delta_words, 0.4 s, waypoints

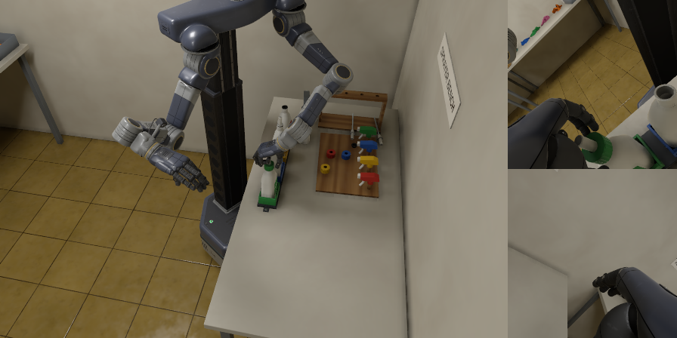R -213 920 866, 37 91 -20, 80 -42 -43, 96, tips 15 -12 123, 21 106 124, 4 106 125, -13 107 122, -28 104 102. L 30 1132 1159, 1 100 0, 95 -1 -32, 47, tips 15 -16 124, 24 -78 126, 6 -78 125, -10 -41 65, -22 -39 58. Base. Camera 1331, -2 71 71, 100 3 0

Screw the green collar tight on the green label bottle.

R right 0t500500500r500500500 L down 1 away 1 ccw 42 close 1t500500500m500500500r500500501l500500501 B500500500
